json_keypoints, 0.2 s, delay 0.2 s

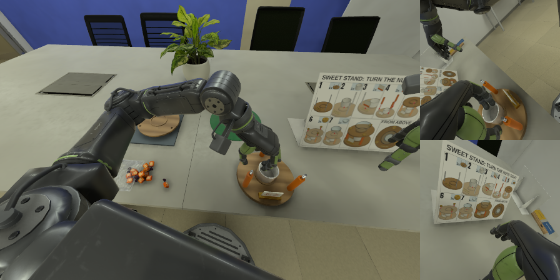R 425 -320 229, 0 0 -100, 86 -50 -1, 96, tips 15 -12 123, 21 106 124, 4 106 125, -13 107 122, -28 104 102. L 323 -24 168, 1 -3 -100, -11 99 -3, 36, tips 15 -21 124, 23 -73 125, 7 -73 125, -10 -41 66, -22 -39 60. Base. Head 20 50. Camera 94 25 509, 60 22 -77, 34 -94 0
{"right": {"points": [425.5, -320.8, 349.3, 374.9, -291.3, 229.6, 475.1, -349.6, 229.0], "thumb": [15.0, -12.0, 123.1], "index": [21.1, 105.7, 124.2], "middle": [4.0, 106.3, 125.3], "ring": [-12.5, 106.7, 121.6], "little": [-28.1, 104.4, 102.2]}, "left": {"points": [321.8, -20.2, 287.7, 319.7, 4.1, 166.9, 326.2, -52.0, 168.7], "thumb": [15.2, -21.3, 124.0], "index": [23.4, -72.6, 125.4], "middle": [6.7, -72.9, 125.1], "ring": [-10.1, -40.5, 65.7], "little": [-21.5, -39.4, 59.5]}, "base": [0.0, 0.0, 0.000], "head": [0.351, 0.879]}

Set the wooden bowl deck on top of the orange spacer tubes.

{"right": {"points": [425.6, -320.9, 349.2, 375.0, -291.3, 229.5, 475.2, -349.6, 228.9], "thumb": [14.9, -12.0, 123.1]}, "left": {"points": [322.1, -20.3, 290.8, 319.8, 3.9, 170.0, 326.2, -51.9, 171.8], "thumb": [15.2, -20.7, 124.0], "index": [23.4, -72.4, 125.3], "middle": [6.7, -73.1, 125.3], "little": [-20.9, -38.9, 59.8]}, "base": [0.2, 0.1, 0.000]}
